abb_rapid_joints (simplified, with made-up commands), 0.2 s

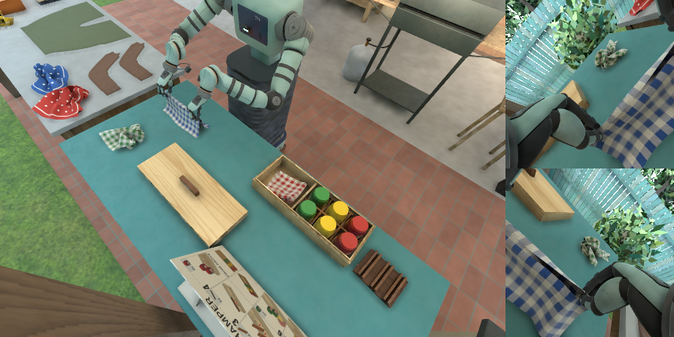R joints 52 32 -36 101 58 -108 86, 565 -118 868, 0 0 -100, 100 -1 0, 0, tips 13 35 103, 17 47 105, 3 48 104. L joints 50 23 -32 98 53 -111 82, 567 91 865, -1 0 -100, -100 1 1, 0, tips 13 -28 105, 17 -41 105, 4 -40 105. Torso joints 220. Base. Camera 1006 773 1646, -45 -33 -83, -68 73 7
T_ROB_R: MoveAbsJ [51.6,31.6,-36.4,101.2,58.1,-108.2,86.2], v10, fine, tool0;
T_ROB_R: g_MoveTo 0.1;
T_ROB_R: Set_thumb [13.3,34.9,102.8];
T_ROB_R: Set_index [17.2,47.3,104.5];
T_ROB_R: Set_middle [3.5,47.7,104.4];
T_ROB_L: MoveAbsJ [50.0,23.4,-32.1,98.4,53.1,-110.6,81.6], v10, fine, tool0;
T_ROB_L: g_MoveTo 0.0;
T_ROB_L: Set_thumb [12.8,-28.0,104.6];
T_ROB_L: Set_index [17.0,-40.6,105.0];
T_ROB_L: Set_middle [3.6,-39.8,104.7];
Set_torso [219.6];
Set_base [0.0,0.0,0.0];

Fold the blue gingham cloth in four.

T_ROB_R: MoveAbsJ [54.1,31.5,-35.3,99.5,60.2,-109.2,85.3], v150, fine, tool0;
T_ROB_R: g_MoveTo 0.0;
T_ROB_R: Set_thumb [13.6,41.1,100.6];
T_ROB_R: Set_index [16.9,42.1,102.4];
T_ROB_R: Set_middle [3.6,45.4,103.4];
T_ROB_L: MoveAbsJ [52.8,22.8,-30.6,96.2,54.9,-112.4,81.5], v150, fine, tool0;
T_ROB_L: g_MoveTo 0.1;
T_ROB_L: Set_thumb [13.9,-41.5,100.4];
T_ROB_L: Set_index [16.4,-32.0,101.8];
T_ROB_L: Set_middle [3.9,-36.3,102.8];
